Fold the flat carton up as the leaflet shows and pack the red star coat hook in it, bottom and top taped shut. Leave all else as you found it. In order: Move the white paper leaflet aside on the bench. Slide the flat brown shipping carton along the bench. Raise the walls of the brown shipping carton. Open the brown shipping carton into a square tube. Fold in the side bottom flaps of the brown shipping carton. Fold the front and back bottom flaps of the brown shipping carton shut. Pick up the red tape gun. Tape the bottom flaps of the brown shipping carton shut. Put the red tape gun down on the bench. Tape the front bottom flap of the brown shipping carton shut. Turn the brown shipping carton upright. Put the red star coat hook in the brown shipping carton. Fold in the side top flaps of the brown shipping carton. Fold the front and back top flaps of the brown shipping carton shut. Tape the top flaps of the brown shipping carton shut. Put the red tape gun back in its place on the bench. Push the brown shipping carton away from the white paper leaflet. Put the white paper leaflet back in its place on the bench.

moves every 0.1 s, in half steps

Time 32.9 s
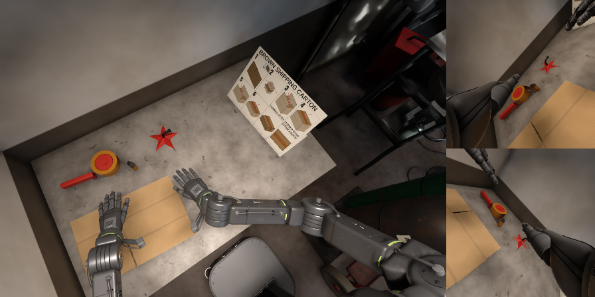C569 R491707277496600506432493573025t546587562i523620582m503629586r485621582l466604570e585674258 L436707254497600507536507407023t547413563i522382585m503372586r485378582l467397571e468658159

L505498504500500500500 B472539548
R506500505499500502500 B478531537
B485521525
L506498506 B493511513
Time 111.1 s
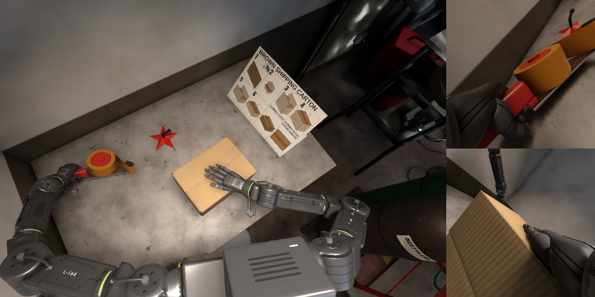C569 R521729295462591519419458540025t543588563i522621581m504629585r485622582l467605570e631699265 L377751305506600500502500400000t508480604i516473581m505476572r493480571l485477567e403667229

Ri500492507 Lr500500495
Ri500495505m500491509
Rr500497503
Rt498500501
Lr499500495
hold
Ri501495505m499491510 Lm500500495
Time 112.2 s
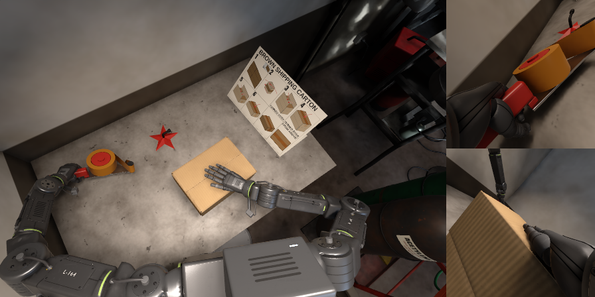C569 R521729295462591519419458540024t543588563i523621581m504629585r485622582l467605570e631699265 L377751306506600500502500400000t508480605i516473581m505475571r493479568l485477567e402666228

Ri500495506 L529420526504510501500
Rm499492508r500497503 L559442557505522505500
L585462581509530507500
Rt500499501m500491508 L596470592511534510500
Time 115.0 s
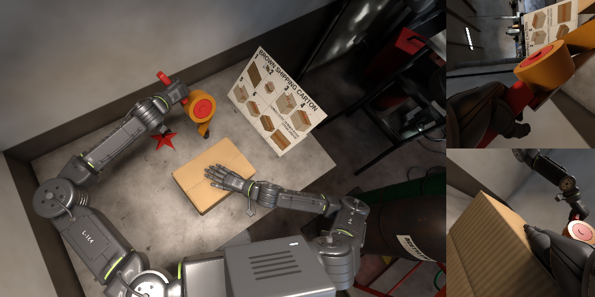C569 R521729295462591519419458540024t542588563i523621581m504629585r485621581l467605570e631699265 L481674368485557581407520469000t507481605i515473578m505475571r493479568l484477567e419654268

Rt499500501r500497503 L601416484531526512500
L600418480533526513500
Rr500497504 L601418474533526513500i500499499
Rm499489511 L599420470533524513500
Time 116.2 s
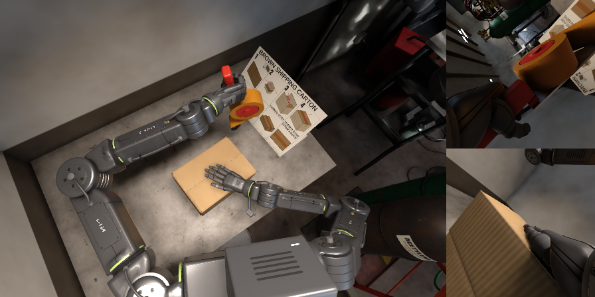C569 R521729295462591519419458540024t542588562i523621581m504629586r485622582l467605570e631699265 L524640355511511599401505511000t507480605i515472576m505475570r493479568l484477567e432647280

Rt502499501r500497504
Rm498489510r500494506
Rr500494507 L498498500498500500500
Rt501499501r500497503
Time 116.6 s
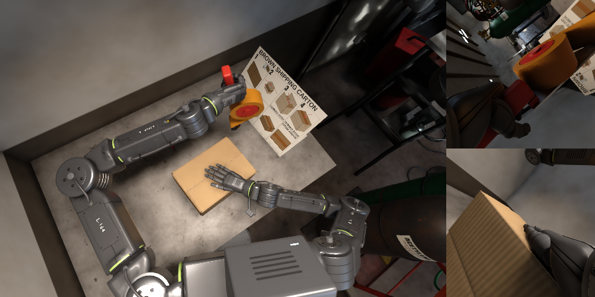C569 R521729295462591519419458540024t543588562i523620581m504629586r485622582l467605570e631699265 L524640355512512599401505511000t507480605i515472576m505475570r493479568l484477567e432647280

Rr500496504
R502518502495502491500r500495505 L500498498498500500500 B499499502
R501516504495504491500r500497503 B498498504
R503516507t502499501r500498502 B497497505
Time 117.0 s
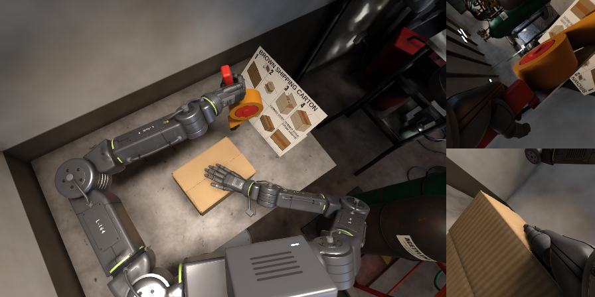C569 R521729295462591519419458540024t542588562i523620581m504629586r485622582l467605570e631699265 L524640355511512599401504510000t507480605i515472576m505475570r493479568l484477567e432647279

R503516507495504491500t501499501r500497502 B496496506
R502516510495504491500t502499501 B495495507
R502516512495506491500t501499501 B494495509
R502516514495508491500t502499501r500496504 B493494510
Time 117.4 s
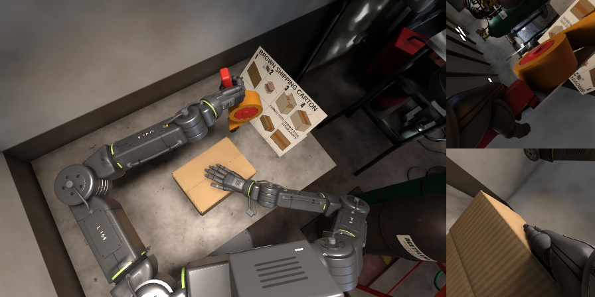C569 R521729295463591519418458540024t543588562i523621581m504629585r485621581l467605570e631700266 L523640353509512599400504509000t507480605i515472576m505475570r493479568l484477567e433646275

R501516516495508493500t501499501r500497503 B492493512
R501516518495508493500t502499501 B492493513
R501516518495508493500t501499501 B491492514
R500516520496508491500t502499501 B490491514
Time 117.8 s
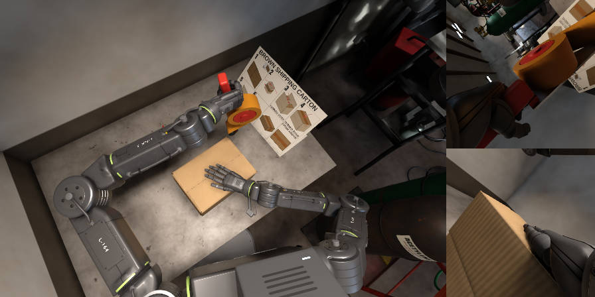C569 R521729295462591519419458540024t543588562i522621581m504629585r485621581l467605570e631700267 L521640349505512599400504504000t507480605i515472576m505475570r493479568l484477567e434647269

R499516522496510491500t501499501r500496505 B490491516
R501516525496510491500i499494507m498489511 B490490517
R498516526496510491500r500497504 B489490518
R499516529496510493500r500496505 L498500500 B488489518
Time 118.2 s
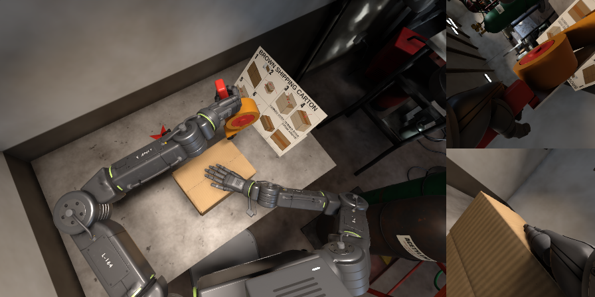C569 R521729295463591519418458540025t542588562i522621581m503629585r485622581l467605570e631701269 L519640345500512599400504499000t507480605i515472576m505475570r493479568l484477567e436647260

R499516529496512493500r500497504 B487489519
R498516529496512493500t502499501 B487488519
R500516529496512491500t501499501i500493507m499489511 B487488520
R500516529497510491500t502499501r501497503 B487488520
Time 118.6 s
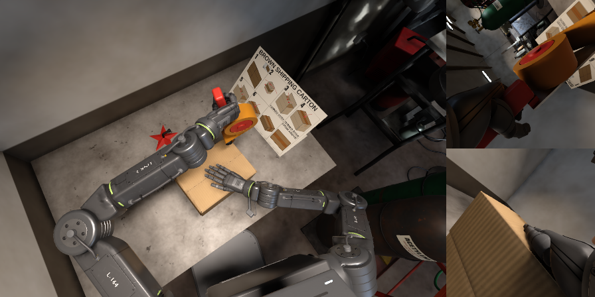C569 R521729295463591519419458540024t542588562i522621581m503629586r485622582l467605570e632702270 L517640339494512599400504494000t507480605i515472576m505475570r493479568l484477567e438647250

R500516532496510492500t501499501r501497504 B487488521
R500518532496512492500t502499501i500494505r501497503 B487488521
R500518530496512492500t501499501i500494506 B487488521
R500516530495512492500t502499501m499489510 B487488520
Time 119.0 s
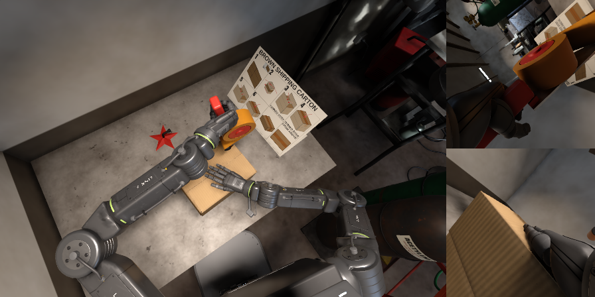C569 R521729295462591519419458540024t543588562i522620581m503629586r485621582l467605570e632703272 L514640333488512599401504488000t507480605i515472576m505475570r493479568l484477567e442647240

R499518530495510492500t501499501i500494506m499489510 B487488520
R499518530495510491500t502499501 B487488520
R498518530495510491500t501499501r500498502 B488489520
R499518528495512491500t502499501 B488489519
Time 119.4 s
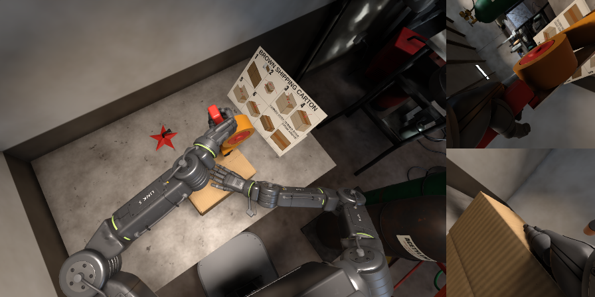C569 R521729295462591519419458540024t543588562i522620582m504628586r485621583l467605570e632703274 L513640328483512598402504482000t507480605i515472576m505475570r493479568l484477567e446647230

R498518528495510491500t501499501m499490509 B488489518
R498518528495510491500t502499501r500498501 B488489517
R500518527495510491500t501499501r500498501 B489490517
R501518525496510491500r500498501 B490491516
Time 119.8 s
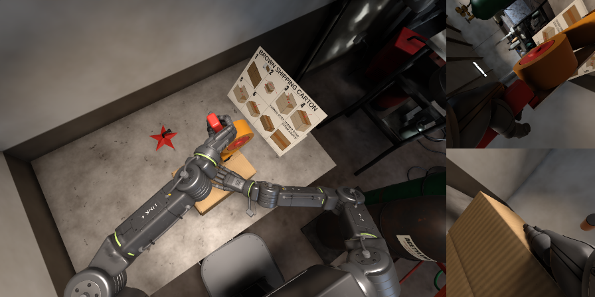C569 R521729295462591519419457540024t543588562i523620582m504628586r485621583l467605570e632704275 L512640323478512597403504477000t507480605i515472576m505475570r493479568l484477567e450647222

R501518523496508491500r500498500 B491491515
R499518522496508491500m499490510r500499500e489494512 B491492514
R500518521496508491500t502499501r500499499 B492493513
R501518519496508491500t501499501r500498500 B492493512
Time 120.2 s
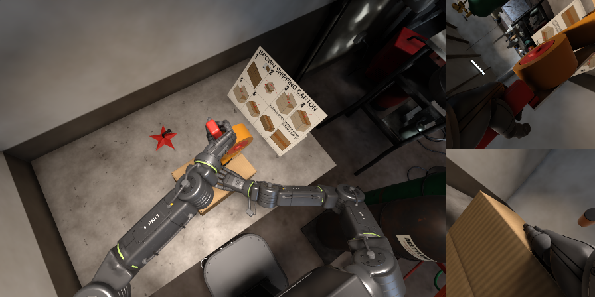C569 R521729295462591519419458540024t543588562i523620581m504629585r485622581l467605570e632704277 L511640319474512596404504473000t507480605i515472576m505475570r493479568l484477567e453647215

R500516516t502499501i499494507r500500499 B493494510
R501516514496506491500t501499501r499502497 B494495509
R500516512t502499501i499494507m498489510r500499501 B495495508
R500516512495506492500t501499501i499494506r500500501 B496496507
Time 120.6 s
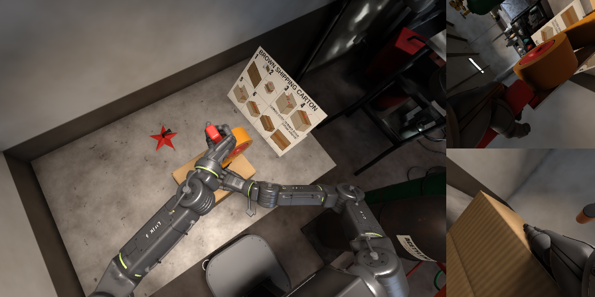C569 R521729295463591519419458540025t544588562i523621581m504629585r485622580l467605570e632704278 L511640316472512595404504471000t507480605i515472576m505475570r493479568l484477567e456647211

Rr500501501 B497497505
R500516507r500501501 B498498503
Rt502499501r500499502
Rt501499501i498494506m497489511
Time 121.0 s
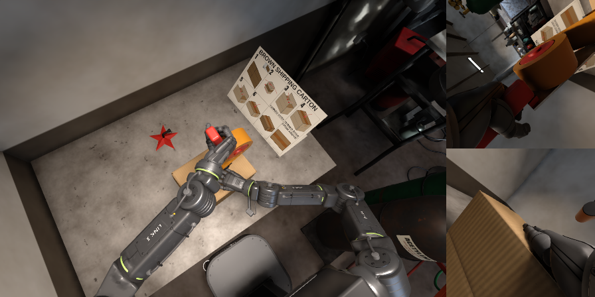C569 R521729296462591519419458540025t545588562i523620581m505629585r485622581l467605570e632704278 L511640315471512595405504470000t507480605i515472576m505475570r493479568l484477567e457647209

Rt502499501m497489511
Rt500499501
Rt501499501
Rt500499501i497495506m496489510r500499501
Rt502499501
Rt497500502
Rt502499501i497495505r500499502
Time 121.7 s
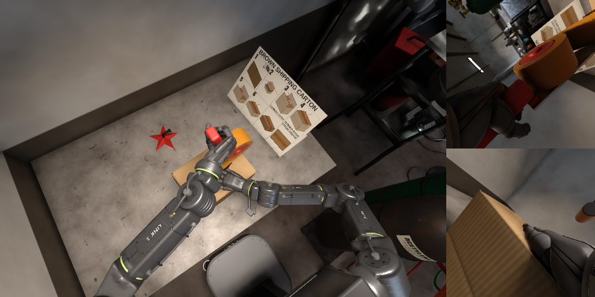C569 R521729296462591519419458540025t544587562i523621582m505629586r485622581l467605570e632704278 L511640315471512595405504470000t507480605i515472576m505475570r493479568l484477567e457647209

Rt501499501i497494506m496490510
Rt501499501m496490510
Ri497495505r500499501
Rt502499501
R500500500500500500500t501499501m495490510 L502500501
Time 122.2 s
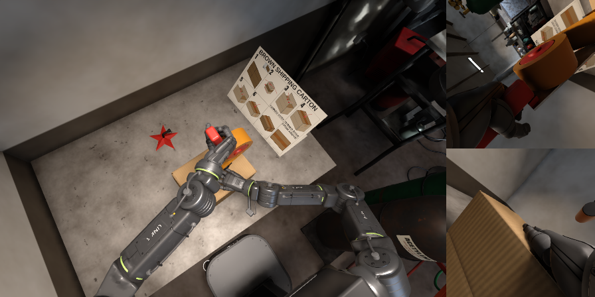C569 R521729296462591519419457540025t544587562i522620582m504629586r485622582l467605570e632704278 L511640315471512595405504470000t507480605i515472576m505475570r493479568l484477567e457647209

R500506500498500496500t502499501r500499501 L524514518
R503516499495502492500t500500501 L554532538
R506520499493502489500t501499500i499497503m496493506 L579548554499500502500
Rt499500500m497493506r500501498 L591556561
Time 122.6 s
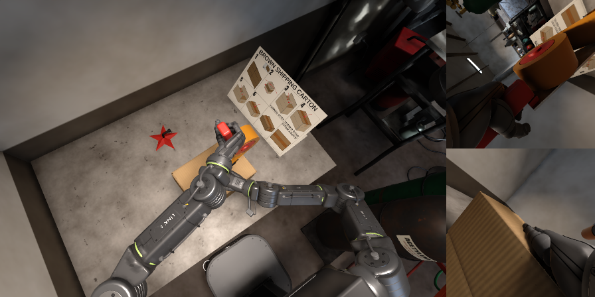C569 R521729295462590519419457540024t544588562i521620582m503628587r485621583l467605570e632704278 L519645322471512595405504470000t507480605i515472576m505475570r493479568l484477567e461651216

Ri500497503m497491508r500500498 L592558564
Rt501499501m497491508r500500498 L592558564497498501500
Rt498500501r500500498 L592556564
Rt502499501i500496504r500500498 L591556561
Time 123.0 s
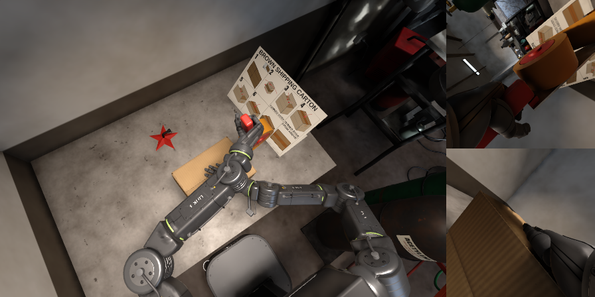C569 R521729295462591519418458540024t544588562i521620581m503629586r485622582l467605570e632704278 L534655333470513594405502469000t507480605i515472576m505475570r493479568l484477567e474658229

Rt498500502i501496504r500500497 L570542546500500500500
Rt501499502m498491509r500501497
Ri501496505r500501496 L515506507
R503516499t499499502r500500497
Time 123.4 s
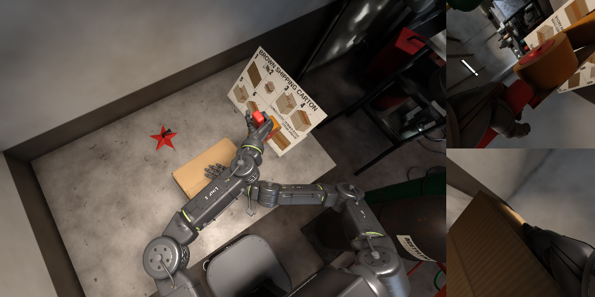C569 R521729295463591519418458540025t545588562i522621581m504629585r485623579l467605570e632704278 L541660337470512595405502469000t507480605i515472576m505475570r493479568l484477567e483663235

Rr500500501
Rr500501500
Rm497490510r500499504
Rr500499503
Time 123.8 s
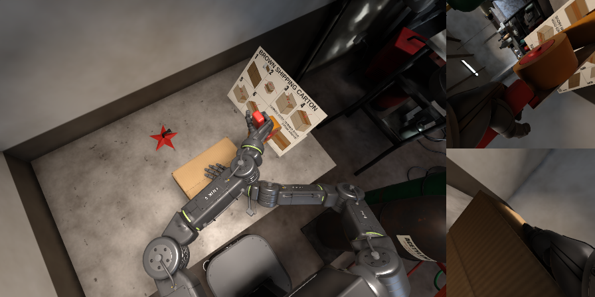C569 R521729295463591518418458540025t545588562i522621581m504630585r485623580l467605570e632704278 L541660337470512595405502470000t507480605i515472576m505475570r493479568l484477567e483663235

Rm497489511r500498503 L497500498
L496500500
Rr499500500
Rm496489511r500498502
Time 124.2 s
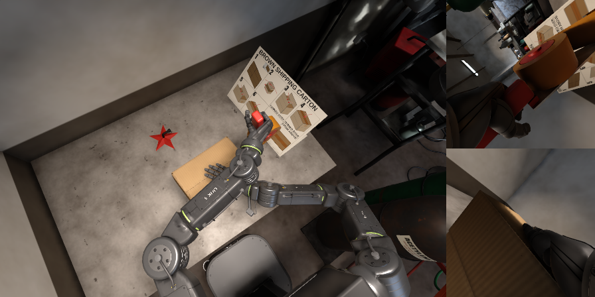C569 R521729295462591519418458540025t545588562i522621581m504629585r485623580l467605570e632704278 L541660337470512595405502470000t507480605i515472576m505475570r493479568l484477567e482663235

hold
L499498497
Rt500499502
L503510499500498500500
Rr500498502 L510542506501492503500
Rt499499502 L512570507502488504500
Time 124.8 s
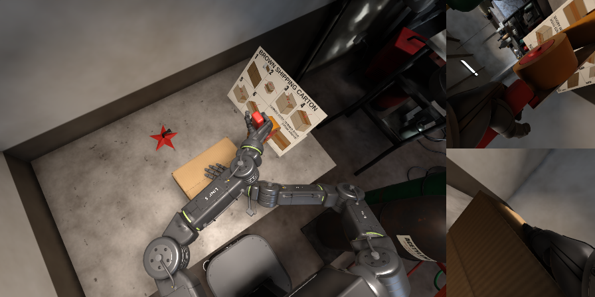C569 R521729295462591519418458540025t545587562i522621581m504629585r485622581l467605570e632704278 L541662338469512594405501468000t507480605i515472576m505475570r493479568l484477567e483665235

Rm496489510 L501580498501490506500
Rr500498503 L486568489500494504500
L472544478496496502500
Rm496489510 L470522477493498503500
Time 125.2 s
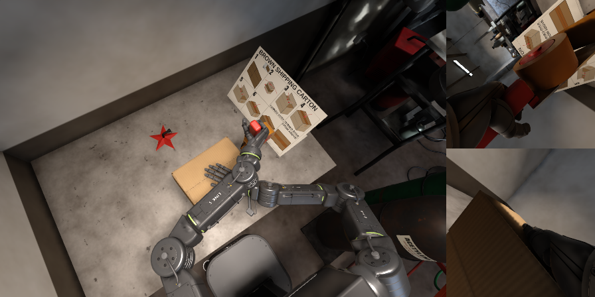C569 R521729296462591519418458540025t545587562i522621581m504629585r485622581l467605570e632704278 L540674337464510593407498464000t507480605i515472576m505475570r493479568l484477567e485674233

L477508484489496510500
L488502493486496515500
Rm496489511 L494502499485496517500
Ri501496504 L498502499484496514500
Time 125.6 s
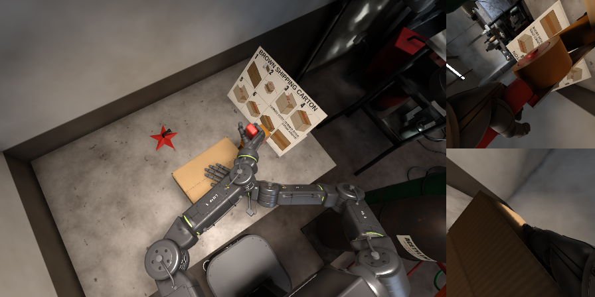C569 R521729296462591519419458540025t545587562i522621581m504629585r485622581l467605570e632704278 L537675335461513591408490462000t508479605i515472577m505474570r493479567l485477566e482670233

Rr501498502 L498500499489498510500t498499500
Lt496498500i500500499m500500496
Ri500495505 Lt495498500i499500498
L499498497t495497499
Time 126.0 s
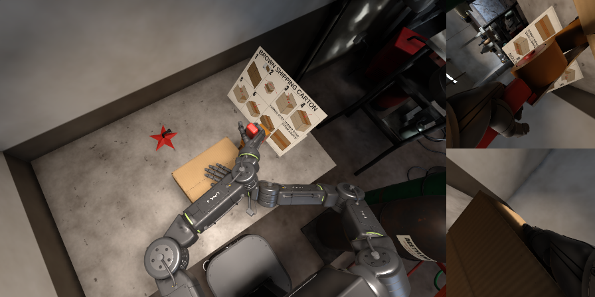C569 R521729296462591519418458540025t545587562i523621581m504629585r485622581l467605570e632704278 L537676335460515590409484462000t506479605i515472577m505474570r493479567l485477566e482667234

Rm496489510r500497503 Lt497497499
hold
Rm496488510 L498498496493506507500
Rt500500501 L496498495489512517500
L494498494486512522500e488436504
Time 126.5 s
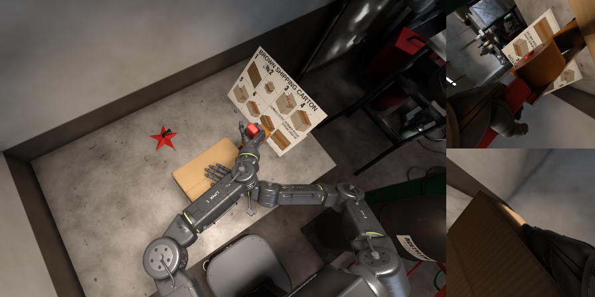C569 R521729296462591519418458540025t545587563i522620581m504629585r485622581l467605570e632704278 L537675335461515591409481464000t504478604i515471576m505474570r493479567l485477566e482665234

Rt499500501m496487511 L493498496485506521500e494436506
Rt497500501r500497503 L493500496485500517500e500446507
Rt496500501 Lm500500496
Rt496500501r500497504
